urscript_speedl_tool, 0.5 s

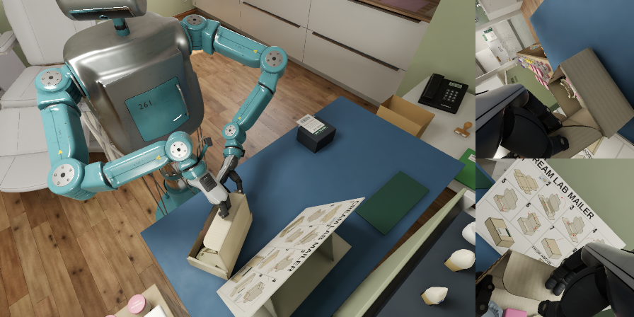R -95 695 389, 0 100 1, 68 0 -74, 19, tips 15 30 124, 21 63 126, 4 65 126. L -43 772 460, 50 35 -79, 86 -16 48, 0, tips 15 -38 124, 20 -51 126, 3 -48 125. Base. Camera 898, -5 77 63, 100 6 0

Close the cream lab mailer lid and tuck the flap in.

speedl(in_tool([0.001, -0.002, -0.005, 0.00, 0.00, 0.00]), a=5) # right
rq_move(192) # right
set_thumb([0.000, 0.000, 0.000]) # right
set_index([0.002, 0.004, 0.000]) # right
set_middle([0.000, -0.004, -0.002]) # right
speedl(in_tool([0.000, 0.002, 0.000, 0.00, 0.00, 0.00]), a=5) # left
rq_move(255) # left
set_thumb([0.000, 0.000, 0.000]) # left
set_index([0.000, 0.000, 0.000]) # left
set_middle([0.000, 0.000, 0.000]) # left
set_base([0.000, 0.000, 0.000])
